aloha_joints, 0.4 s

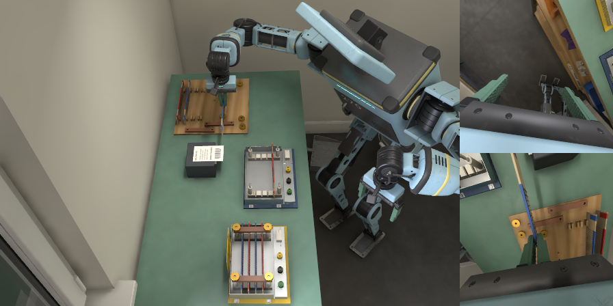R joints 106 73 -61 111 91 -106 -10, 446 -412 150, -1 -1 -100, 73 -68 0, 5. L joints 141 65 -92 118 106 -100 54, 429 316 201, -1 0 -100, 0 -100 0, 110. Torso joints 360. Base. Camera 1243 714 1445, -38 -53 -76, -76 64 -7
[2.453, 1.141, -1.608, 2.054, 1.842, -1.751, 0.937, 1.00, 1.855, 1.281, -1.072, 1.939, 1.595, -1.850, -0.181, 0.05, 0.360, 0.000, 0.000, 0.000]

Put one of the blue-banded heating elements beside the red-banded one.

[2.458, 1.142, -1.605, 2.054, 1.846, -1.755, 0.937, 1.00, 1.957, 1.062, -1.152, 2.002, 1.621, -1.870, 0.100, 0.00, 0.358, 0.000, 0.000, 0.000]
